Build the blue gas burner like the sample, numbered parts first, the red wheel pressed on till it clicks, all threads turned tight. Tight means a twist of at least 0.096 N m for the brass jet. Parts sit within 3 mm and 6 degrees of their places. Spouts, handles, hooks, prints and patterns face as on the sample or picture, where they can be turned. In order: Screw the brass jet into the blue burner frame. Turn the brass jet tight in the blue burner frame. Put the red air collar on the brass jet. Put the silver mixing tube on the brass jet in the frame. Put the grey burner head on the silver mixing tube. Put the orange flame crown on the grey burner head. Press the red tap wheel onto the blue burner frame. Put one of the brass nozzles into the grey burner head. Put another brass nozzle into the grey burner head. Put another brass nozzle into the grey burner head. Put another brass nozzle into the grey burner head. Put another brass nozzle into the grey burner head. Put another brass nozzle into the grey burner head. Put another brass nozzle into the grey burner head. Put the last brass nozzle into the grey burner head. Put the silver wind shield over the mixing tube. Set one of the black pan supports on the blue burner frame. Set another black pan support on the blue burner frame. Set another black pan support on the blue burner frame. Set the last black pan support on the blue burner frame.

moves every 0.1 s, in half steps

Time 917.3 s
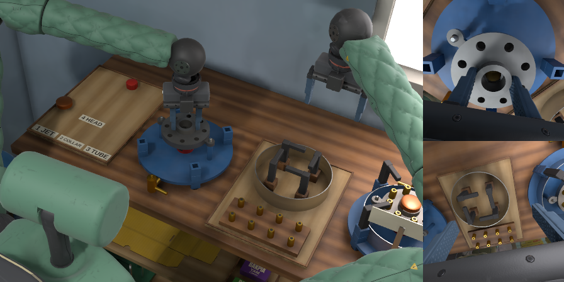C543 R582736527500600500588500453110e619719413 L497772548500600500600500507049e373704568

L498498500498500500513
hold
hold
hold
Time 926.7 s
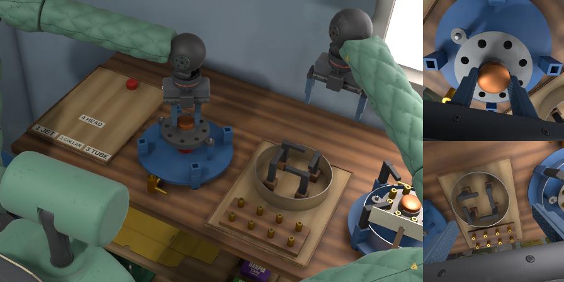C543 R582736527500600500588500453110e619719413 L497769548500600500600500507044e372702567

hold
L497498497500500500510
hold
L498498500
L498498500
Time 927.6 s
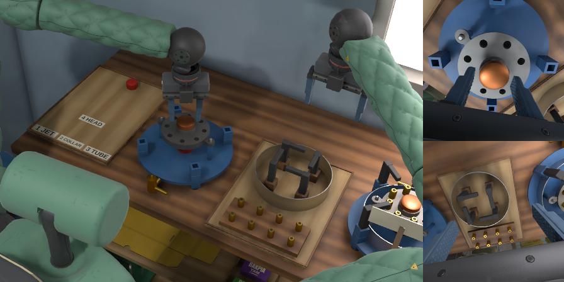C543 R582736527500600500588500453110e619719413 L496765549500600500600500507054e372702567

L466474547e469512503
L452482571e455526508
L442492587e448536510
L439500592e448540510
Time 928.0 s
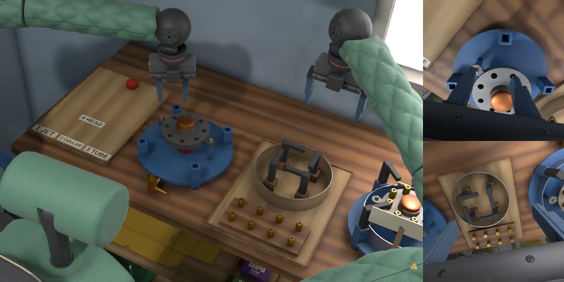C543 R581736527500600500588500453110e619719413 L486762565500600500600500507050e361705567

L439504592e452540511
L441508591e456538510
L442512589e461538509
L441516591e463540508
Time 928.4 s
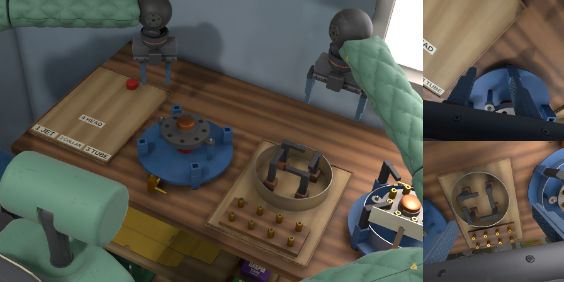C543 R582736527500600500588500453110e619719413 L474765585500600500600500507050e350713568

L441522591e467540509
L441526591e471540510
L442532589e475538510
L445542586e477538509
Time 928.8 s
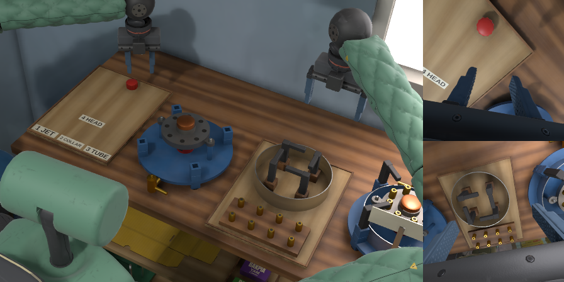C543 R581736527500600500588500453110e619719413 L462771605500600500600500507050e342721569

L451548575
L461554559
L474550539
L487540520
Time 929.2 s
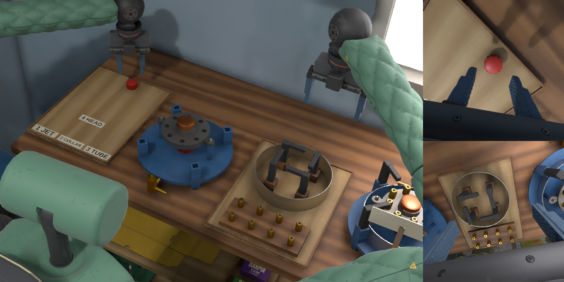C543 R581736527500600500588500453110e619719413 L455783616500600500600500507050e337729571

L495522505
hold
hold
hold
hold
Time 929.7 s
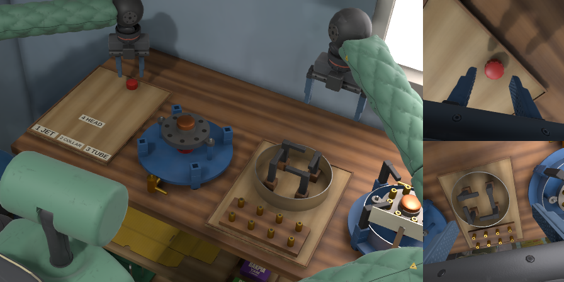C543 R581736527500600500588500453110e619719413 L455785616500600500600500507050e336730571

hold
L503496497
hold
hold
hold
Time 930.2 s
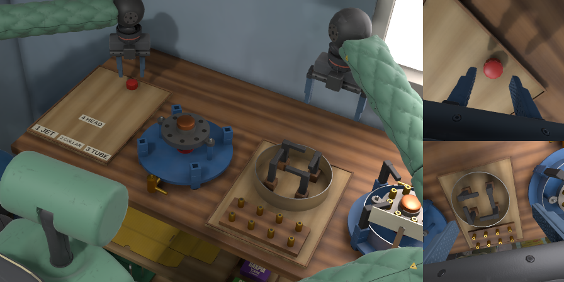C543 R581736527500600500588500453110e619719413 L455785616500600500600500507050e337730571

L499508498e511500505
L499520498
L500530498
L500536498
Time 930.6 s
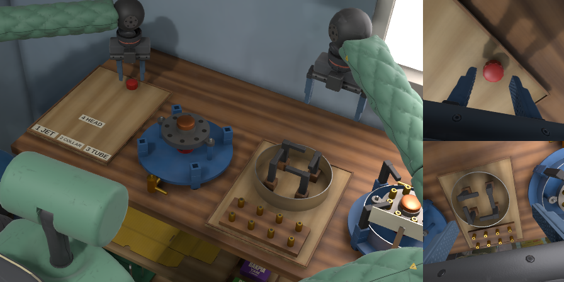C543 R581736527500600500588500453110e619719413 L456789616500600500600500507050e337731571

L499530498
L498520500
hold
hold
